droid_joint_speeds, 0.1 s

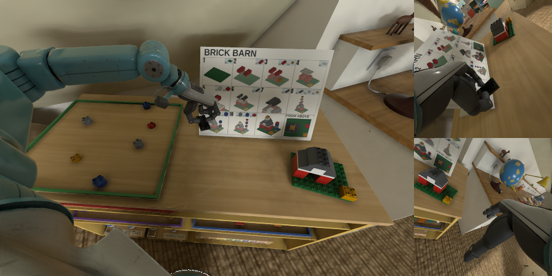R joints 19 82 27 138 77 -87 44, 455 -355 199, 0 0 -100, 100 0 0, 96, tips 15 -12 123, 21 106 124, 4 106 125. L joints 110 71 -91 119 86 -53 6, 536 249 108, 0 1 -100, -73 68 1, 8, tips 18 -31 107, 18 -62 108, 7 -44 64. Torso joints 112. Base. Head 32 49. Camera 229 41 457, 56 35 -76, 53 -85 0

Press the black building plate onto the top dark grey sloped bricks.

[0.00, -0.01, 0.01, 0.00, 0.00, -0.01, -0.01, 0.00, 0.000, 0.000, 0.000, 0.000, 0.000, 0.000, 0.000, 0.000, 0.000, -0.04, -0.89, 0.13, -0.36, 0.08, -0.10, -0.09, 1.00, 0.000, 0.000, 0.000, 0.000, 0.000, 0.000, 0.000, 0.000, 0.000, 0.000, 0.000, 0.000, 0.00, 0.00, 0.00]
